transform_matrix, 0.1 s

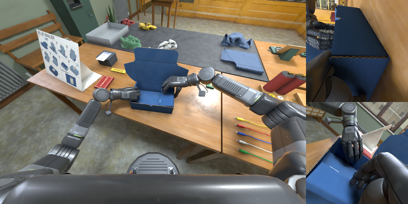R 471 -81 86, 5 40 -91, 13 90 41, 54, tips 14 -12 123, 21 57 126, 4 57 125, -13 58 121, -28 60 109. L 499 105 27, 67 -26 -70, 20 96 -17, 6, tips 12 -24 124, 21 -43 123, 5 -45 125, -12 -47 121, -27 -50 109. Base. Head 0 53. Camera 83 -2 548, 57 0 -82, 0 -100 0
right matrix: -0.990 0.133 0.048 0.471 0.141 0.904 0.404 -0.081 0.010 0.406 -0.914 0.086; gripper: 0.054; thumb: 0.014 -0.012 0.123; index: 0.021 0.057 0.126; middle: 0.004 0.057 0.125; ring: -0.013 0.058 0.121; little: -0.028 0.060 0.109
left matrix: -0.719 0.200 0.666 0.499 0.025 0.965 -0.262 0.105 -0.695 -0.172 -0.698 0.027; gripper: 0.006; thumb: 0.012 -0.024 0.124; index: 0.021 -0.043 0.123; middle: 0.005 -0.045 0.125; ring: -0.012 -0.047 0.121; little: -0.027 -0.050 0.109
base: 0.000 0.000 0.000
head: 0.002 0.919

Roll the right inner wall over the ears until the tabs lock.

right matrix: -0.991 0.133 0.022 0.472 0.134 0.961 0.240 -0.077 0.011 0.241 -0.971 0.071; gripper: 0.051; thumb: 0.015 -0.009 0.124; middle: 0.004 0.057 0.126; ring: -0.013 0.057 0.122
left matrix: -0.695 0.214 0.686 0.498 0.025 0.961 -0.275 0.104 -0.718 -0.174 -0.674 0.012; gripper: 0.000; thumb: 0.016 -0.032 0.122; index: 0.020 -0.039 0.121; middle: 0.005 -0.042 0.123; ring: -0.012 -0.045 0.121
head: 0.004 0.917
